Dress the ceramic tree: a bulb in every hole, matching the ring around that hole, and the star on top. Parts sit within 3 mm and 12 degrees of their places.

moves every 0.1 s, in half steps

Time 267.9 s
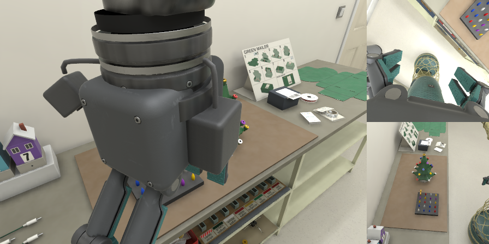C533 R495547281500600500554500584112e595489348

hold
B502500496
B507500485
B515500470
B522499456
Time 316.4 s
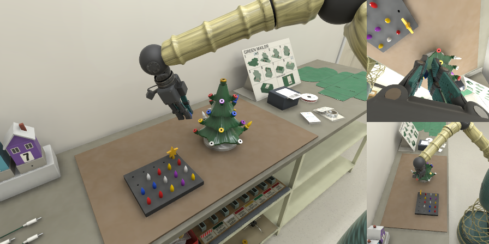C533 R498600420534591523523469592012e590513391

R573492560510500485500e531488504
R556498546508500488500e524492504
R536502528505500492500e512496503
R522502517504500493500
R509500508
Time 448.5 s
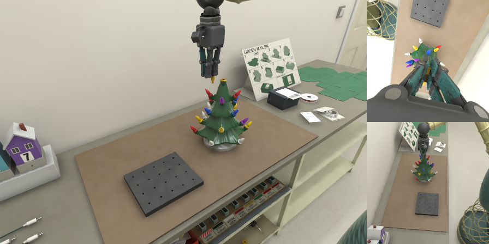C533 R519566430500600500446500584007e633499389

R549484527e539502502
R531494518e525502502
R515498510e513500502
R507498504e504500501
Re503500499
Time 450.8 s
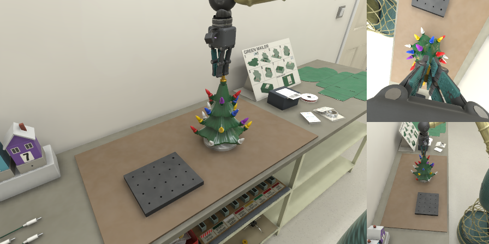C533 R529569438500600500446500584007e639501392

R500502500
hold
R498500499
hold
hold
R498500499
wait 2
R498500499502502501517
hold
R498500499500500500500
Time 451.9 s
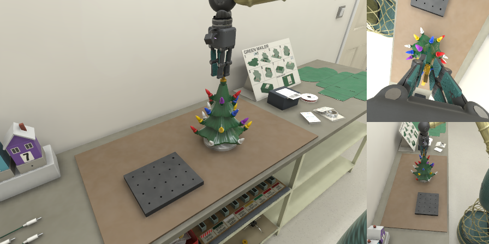C533 R529570438500600500446500584025e639501392

hold
R500494500
R500478500
R501458496
R502438489e504488486
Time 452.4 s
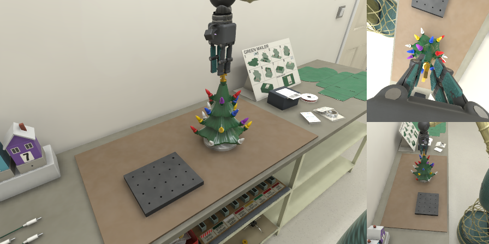C533 R529565437500600500446500584024e639500390

R506424480500500500540e510484480
R514422464500500500540
R519430453500500500540
R518448450500500500540
R516468458500500500540
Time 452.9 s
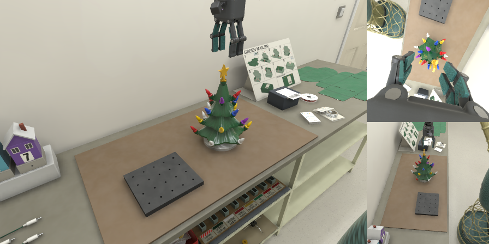C533 R533547428500600500446499584079e644494383

R510484470498500499534
R506492483
hold
R499498497
R498500499
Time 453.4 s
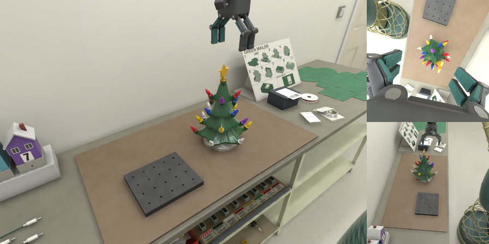C533 R535544424500600500446500584112e646493381

hold
hold
hold
hold
hold
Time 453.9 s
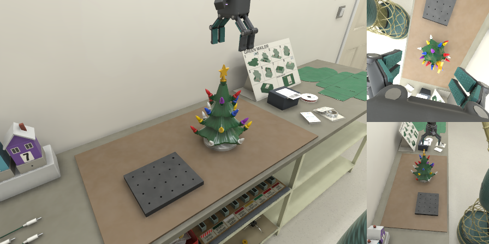C533 R535545424500600500446500584112e646493381

hold
hold
hold
hold
hold
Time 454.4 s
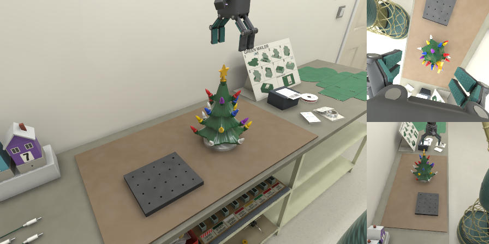C533 R535545424500600500446500584112e646493381

done
